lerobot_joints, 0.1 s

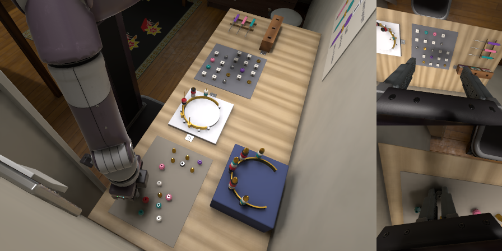R joints 46 49 63 49 0 20 -66, 323 -459 797, -1 0 -100, -35 94 1, 14. L joints -10 22 5 133 1 21 9, 345 136 1062, 0 0 -100, 0 100 0, 94. Torso joints 829. Base. Camera 518 -566 1398, -22 49 -84, 90 44 3
{"right_j1.pos": 45.8, "right_j2.pos": 49.1, "right_j3.pos": 62.8, "right_j4.pos": 48.7, "right_j5.pos": -0.3, "right_j6.pos": 19.8, "right_j7.pos": -66.0, "right_grip.pos": 14, "left_j1.pos": -10.2, "left_j2.pos": 21.8, "left_j3.pos": 4.7, "left_j4.pos": 132.9, "left_j5.pos": 0.8, "left_j6.pos": 20.7, "left_j7.pos": 9.4, "left_grip.pos": 100, "t1.pos": 829.3, "forward.pos": 0.0, "left.pos": 0.0, "turn_left.pos": 0.0}

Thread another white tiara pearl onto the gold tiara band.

{"right_j1.pos": 45.7, "right_j2.pos": 47.3, "right_j3.pos": 63.3, "right_j4.pos": 49.9, "right_j5.pos": -0.3, "right_j6.pos": 19.9, "right_j7.pos": -65.9, "right_grip.pos": 8, "left_j1.pos": -10.1, "left_j2.pos": 21.8, "left_j3.pos": 4.7, "left_j4.pos": 132.9, "left_j5.pos": 0.8, "left_j6.pos": 20.6, "left_j7.pos": 9.3, "left_grip.pos": 100, "t1.pos": 829.3, "forward.pos": 0.0, "left.pos": -0.2, "turn_left.pos": 0.0}
